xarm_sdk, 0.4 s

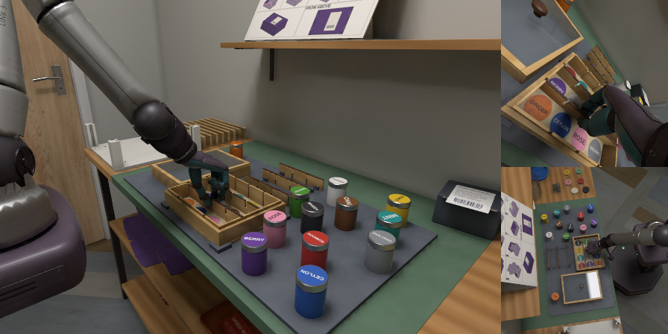R 438 21 47, -1 -19 -98, 100 7 -2, 2, tips 15 39 124, 22 56 125, 5 55 126, -10 40 66, -21 39 60. Base. Camera 93 -549 394, 59 72 -37, 77 -64 -1
arm.set_servo_cartesian([437.7, 21.0, 46.6, -178.7, 10.8, 94.1])
arm.set_gripper_position(14)
arm.move_thumb(14.5, 38.8, 124.0)
arm.move_index(21.5, 55.5, 125.0)
arm.move_middle(4.6, 55.3, 125.6)
arm.move_ring(-10.1, 40.1, 66.5)
arm.move_little(-21.5, 39.1, 60.0)
base.move(0.0, 0.0, 0.0)

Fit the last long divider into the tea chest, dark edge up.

arm.set_servo_cartesian([441.8, 21.8, 56.8, -178.7, 10.8, 94.1])
arm.set_gripper_position(83)
arm.move_thumb(14.4, 35.3, 124.1)
arm.move_index(21.7, 60.0, 125.3)
arm.move_middle(4.6, 59.3, 125.7)
arm.move_little(-21.2, 39.1, 60.1)
base.move(0.0, -0.1, 0.0)
